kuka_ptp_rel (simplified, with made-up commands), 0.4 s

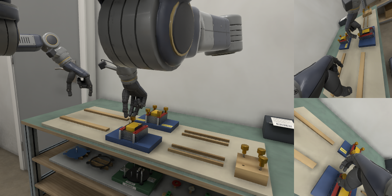R joints 7 93 -100 95 66 -80 92, 437 45 97, -21 -1 -98, 98 0 -21, 26, tips 15 26 124, 24 67 125, 6 67 126, -10 40 66, -21 39 59. L joints 84 85 -87 102 107 -62 -36, 435 300 143, 0 -1 -100, -64 77 0, 46, tips 15 -5 125, 15 -88 126, 7 -43 74, -10 -40 66, -22 -39 60. Torso joints 559. Base. Camera -157 -336 329, 86 45 -23, 47 -88 4

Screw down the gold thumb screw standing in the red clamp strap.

R: PTP_REL {A1 3.73, A2 1.37, A3 0.20, A4 6.80, A5 0.22, A6 -0.99, A7 2.78}
R: GRIP(26.1)
L: PTP_REL {A1 -0.17, A2 0.82, A3 0.79, A4 0.32, A5 0.50, A6 -0.44, A7 0.76}
L: GRIP(45.3)
SET_torso({t1 -6.1})
SET_base({forward 0.1, left 0.2, turn_left 0.07})
